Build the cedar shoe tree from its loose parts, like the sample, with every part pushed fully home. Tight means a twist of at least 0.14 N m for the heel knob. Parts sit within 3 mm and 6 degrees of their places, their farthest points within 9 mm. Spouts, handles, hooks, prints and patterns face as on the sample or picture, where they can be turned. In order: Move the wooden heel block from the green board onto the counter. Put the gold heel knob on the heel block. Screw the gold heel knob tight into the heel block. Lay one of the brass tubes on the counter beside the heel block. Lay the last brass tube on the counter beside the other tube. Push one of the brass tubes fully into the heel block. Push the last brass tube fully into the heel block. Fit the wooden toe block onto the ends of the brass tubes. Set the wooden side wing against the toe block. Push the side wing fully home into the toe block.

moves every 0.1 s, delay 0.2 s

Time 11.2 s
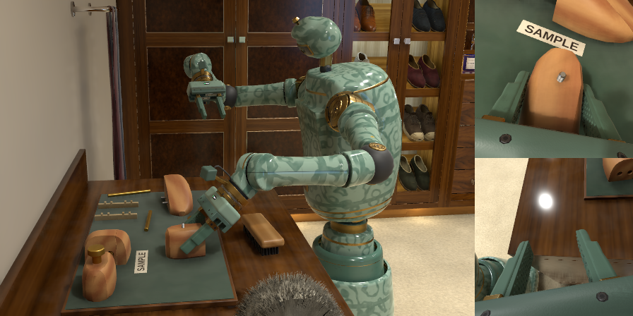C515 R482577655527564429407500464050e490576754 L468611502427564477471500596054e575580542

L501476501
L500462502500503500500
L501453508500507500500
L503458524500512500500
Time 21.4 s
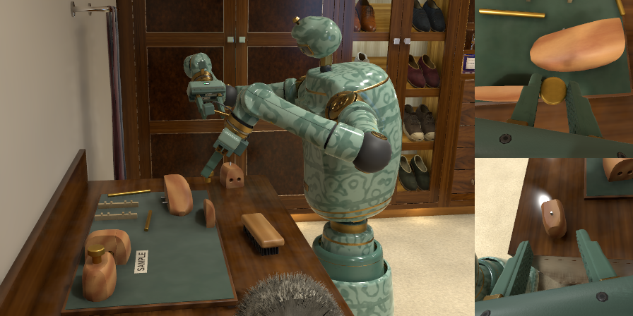C515 R482577655527564429407500464050e490576754 L479592563444583506512501599028e574573541

L510496536501520500500
L510496536501520500500
L510497536500519500500
L510497537500519500500
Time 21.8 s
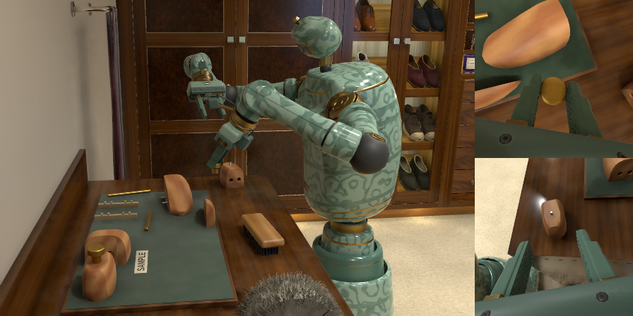C515 R482577655527564429407500464050e490576754 L483591578448583521539501592028e572574541

L510496536501519500500
L511497535501520500500
L511497535500519500500
L511497535500519500500
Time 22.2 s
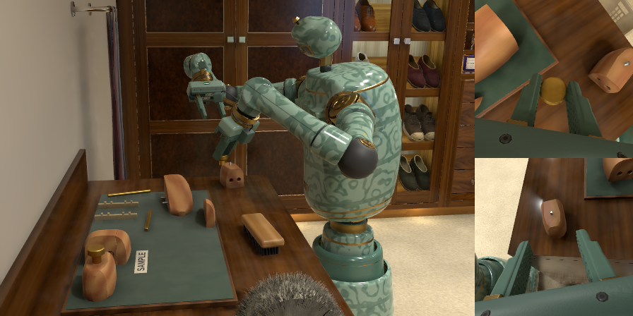C515 R482577655527564429407500464050e490576754 L488590596458583537566500575028e567577542

L510498535501519500500
L510500535501519500500
L510501534500519500500
L508506529500516500500
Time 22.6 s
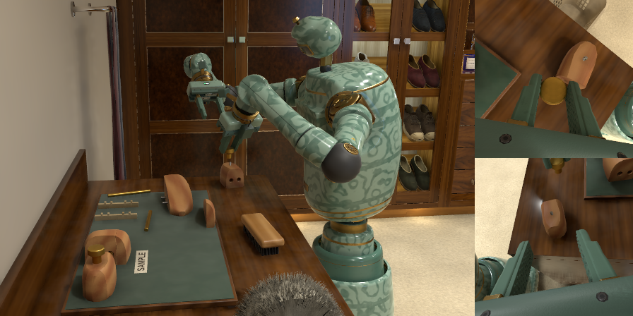C515 R482577655527564429407500464050e490576754 L492589609468583546583500556028e558581545

L504513521501510500500
L501513512501505500500
L500507505
hold
